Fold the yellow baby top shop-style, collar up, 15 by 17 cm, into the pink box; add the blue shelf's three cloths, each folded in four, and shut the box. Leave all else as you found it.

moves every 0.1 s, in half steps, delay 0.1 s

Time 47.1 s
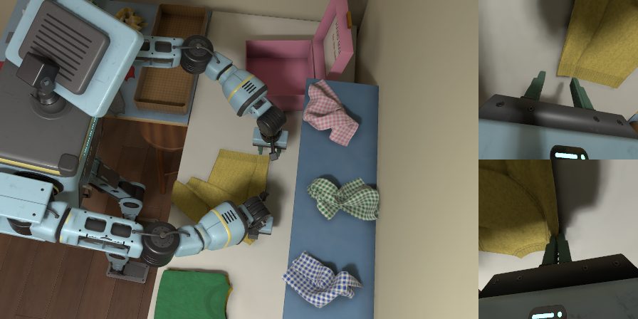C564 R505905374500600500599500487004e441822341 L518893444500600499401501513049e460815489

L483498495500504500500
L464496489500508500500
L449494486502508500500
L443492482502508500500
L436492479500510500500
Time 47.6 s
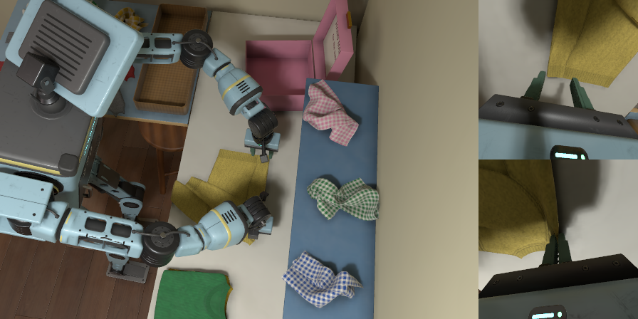C564 R505905374500600500599500487004e441822341 L510892441501600500402501518049e460814494

L432492480500510500500e498488527
L428492479500510502500e497488523
L428490477500510502500e498492516
L430490478500508502500e498494512
L432494478500508502500e497496509
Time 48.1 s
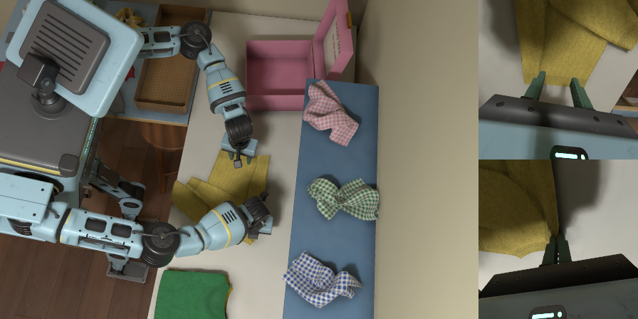C564 R505905374500600500599500487004e441822341 L490889434501600500404500528049e459811501

L438496479500510500500e499498504
L443500482500510500500e498500502
L447502484500508502500e500502500
L451504485500508502500
L451512485500508500500
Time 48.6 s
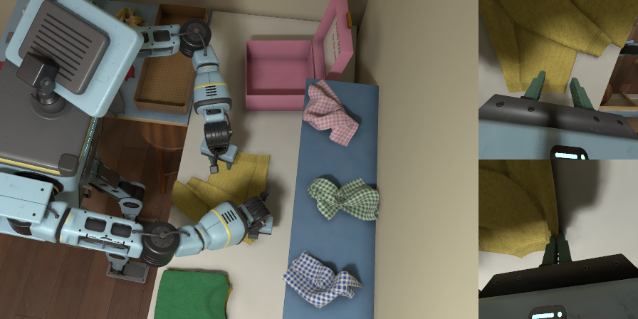C564 R505905374500600500599500487004e441822341 L476888430500600500406500535049e459811502

L453514485500508500500
L453518485500508500500
L455520485500506500500
L457522484498506500500
L459524486498508500500
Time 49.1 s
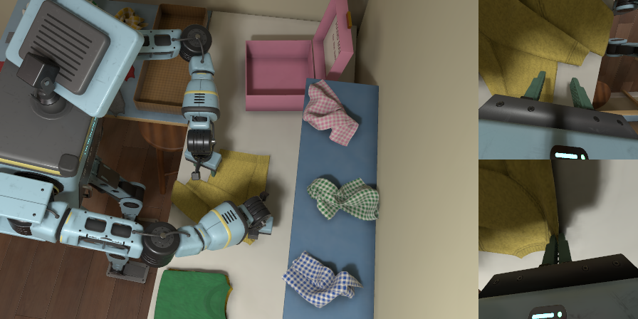C564 R505905374500600500599500487004e441822341 L462893425501600500409501542049e459815499

L462524488500508500500
L462524488500508502500
L468520489500506500500e502510484
L472518492500506500500
L477514493500508500500
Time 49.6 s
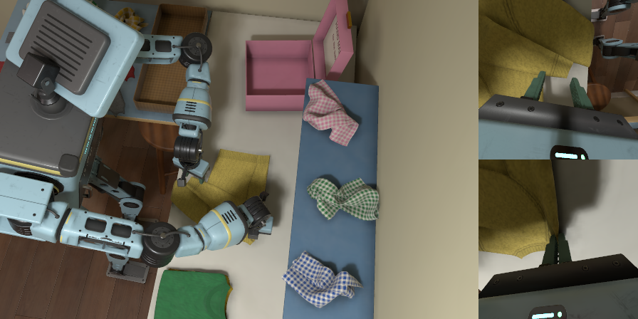C564 R505905374500600500599500487004e441822341 L453899422500600500412501548049e459819495

L483510495500508500500
L490506498
hold
hold
hold
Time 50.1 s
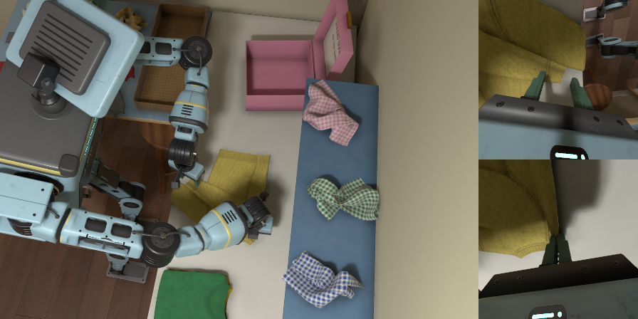C564 R505905374500600500599500487004e441822341 L450900422500600499414501551049e458820494

L502506500
L502514500
L500520500
L500522502
L500522502
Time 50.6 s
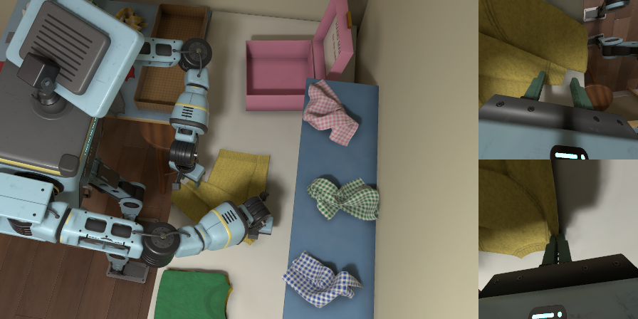C564 R505905374500600500599500487004e441822341 L450904422500600500414501551049e458822494

L500520502
L500516500
L500512500
hold
L500506500
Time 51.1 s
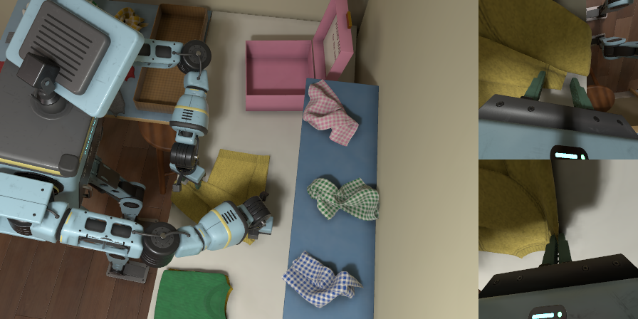C564 R505905374500600500599500487004e441822341 L450907422501600499414501551049e457824494

hold
L500506500500500502494
hold
hold
hold
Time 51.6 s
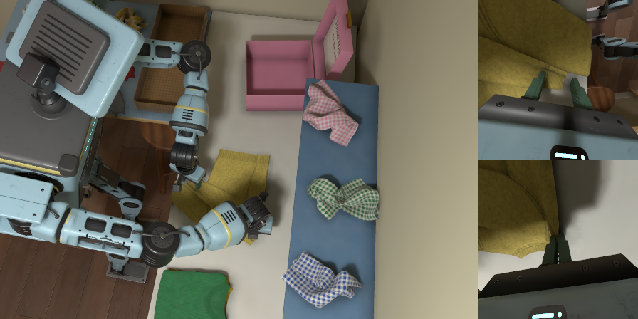C564 R505905374500600500599500487004e441822341 L450907422501600499414501551049e457824494

hold
hold
L498506502502500502500
hold
L500506502502500502493
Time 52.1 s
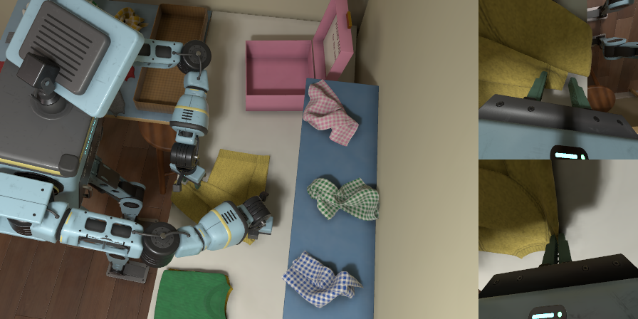C564 R505905374500600500599500487004e441822341 L451907422501600499414501551043e457824494

L502506500
L504506499500500502492
L506506499
L506506499502500502494
L508506497
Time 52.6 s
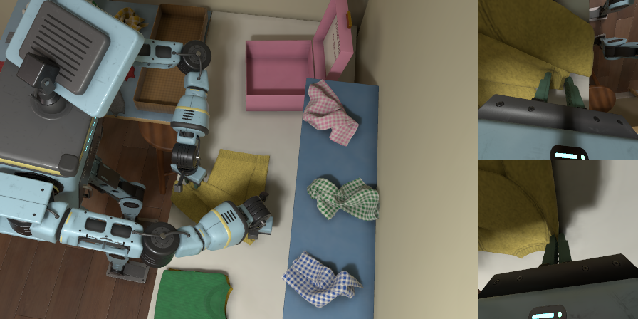C564 R505905374500600500599500487004e441822341 L452907421500600499414501551022e457824493

L508506497500500500492
L508506497
L506506499502498502495
L508506497
L506506499500500500495
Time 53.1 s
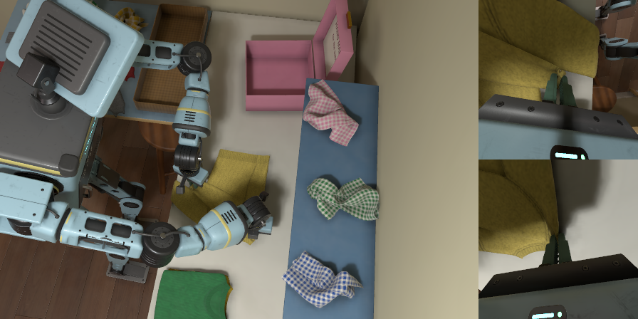C564 R505905374500600500599500487004e441822341 L453907420500600500414500551008e458824492

L506506499
hold
hold
L502506500
hold
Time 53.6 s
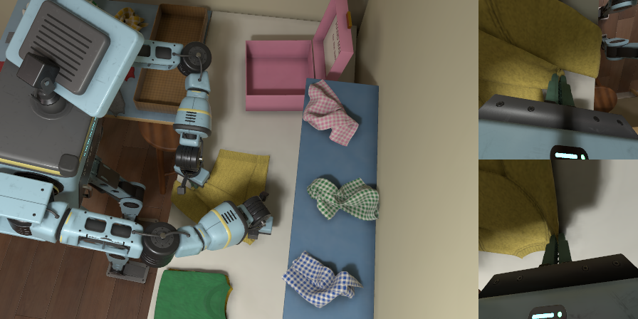C564 R505905374500600500599500487004e441822341 L454907420501600499414501551003e458824492

hold
hold
L505494503502494500500
L507480503500486500500
L509468503500484500500
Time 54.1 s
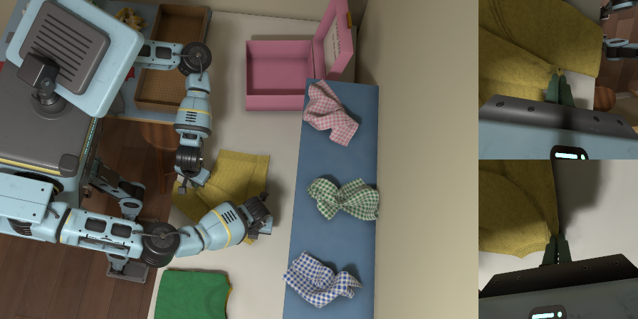C564 R505905374500600500599500487004e441822341 L455905420501600499412501547003e458823492

L510460502500484500500
L513460504500484502500e505474507
L513462504500484502500
L517464504500476500500
L521470505500470500500
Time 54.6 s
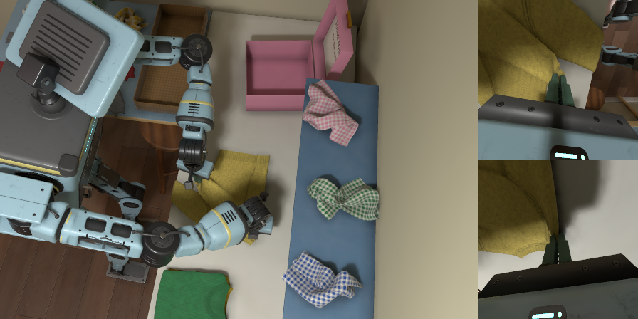C564 R505905374500600500599500487004e441822341 L459895421500600500405500531003e459818495

L528472508500466500500
L532472509500466500500
L532474509500466500500
L536478509500466500500
L538482510500464500500
